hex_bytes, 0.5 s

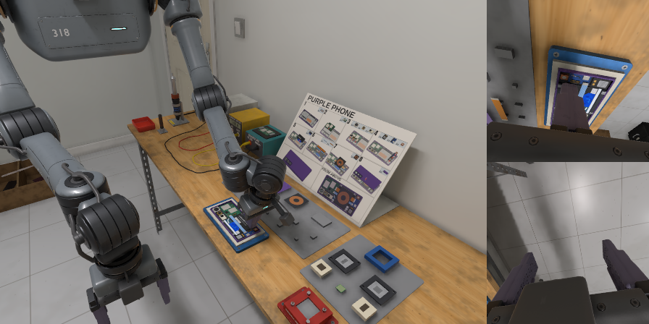R -198 504 317, 0 100 0, -85 0 -53, 94. L 19 561 608, -18 94 28, -84 0 -54, 0. Base. Camera 603, 0 52 86, 100 1 0

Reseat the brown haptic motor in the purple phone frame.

8008008008008008000008587D984E7F874B801FFF800800800
